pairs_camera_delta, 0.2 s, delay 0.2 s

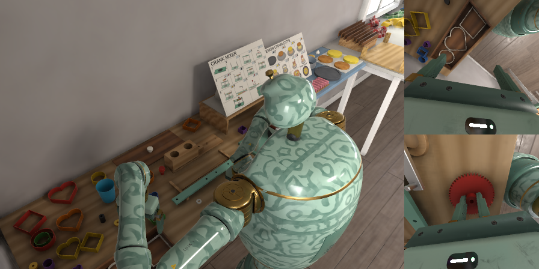R 157 255 1400, 1 76 65, 80 39 -46, 23. L -182 270 956, 0 77 64, 95 19 -23, 110. Base. Camera 1943, 0 -76 -65

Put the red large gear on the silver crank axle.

R: position x=+6 y=-33 z=-15 rotation rx=+0.0 ry=+0.4 rz=+0.3 grip=-23 | L: position x=+0 y=+0 z=+0 | base forward=+0 left=+0 turn_left=+0.0
